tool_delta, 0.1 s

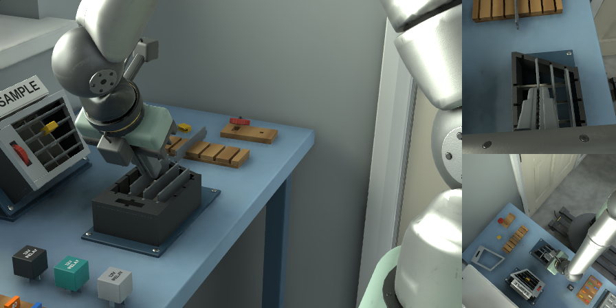R -100 419 895, 22 81 55, 92 0 -38, 2. Base. Camera 487, 1 41 91, 100 -2 0

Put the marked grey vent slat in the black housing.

R498500500500501500498 B500500500
